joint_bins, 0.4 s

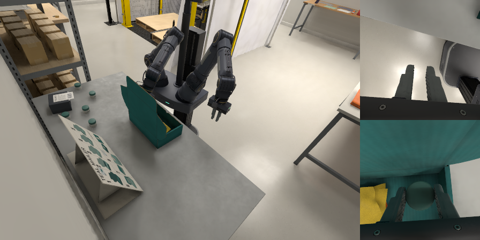R joints -83 61 -60 92 19 44 36, 474 80 111, 45 -8 -89, -18 -98 0, 41. L joints -4 -2 -42 96 -17 73 -35, 295 493 181, 0 0 -100, 1 -100 0, 18. Torso joints 426. Base. Camera 1067 756 885, -61 -39 -69, -61 78 10

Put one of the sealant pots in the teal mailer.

139 137 137 131 132 112 126 90 128 128 128 128 128 128 128 41 128 128 128 128
